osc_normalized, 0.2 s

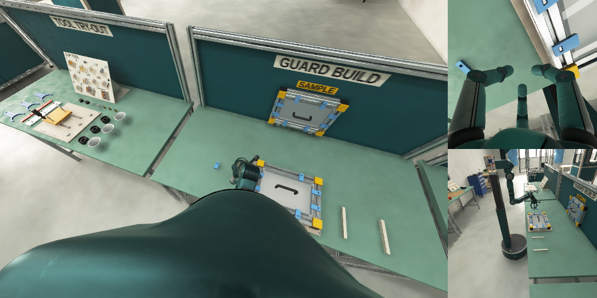R 390 -3 100, -1 -1 -100, -93 -36 1, 38, tips 0 -27 152, 24 14 153, -24 14 153. Base. Camera 97 15 841, 52 12 -85, 22 -97 0

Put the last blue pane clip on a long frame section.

[0.172, 0.322, -0.020, 0.000, -0.004, 0.284, 0.49, 0.000, 0.000, 0.000, 0.000, 0.000, 0.000, 0.000, 0.000, 0.000, 0.000, 0.000, 0.000]
